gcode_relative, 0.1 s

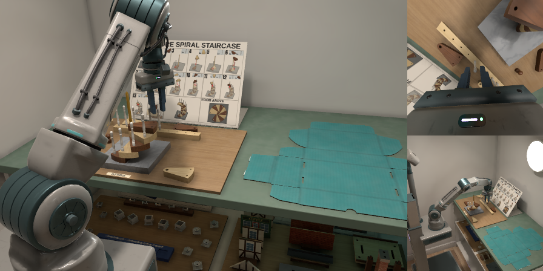R 649 35 105, -1 0 -100, -75 67 0, 23. Camera -319 -363 511, 87 22 -44, 23 -97 -3

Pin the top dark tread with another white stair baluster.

G91 G1 X-0.1 Y0.2 Z-0.9
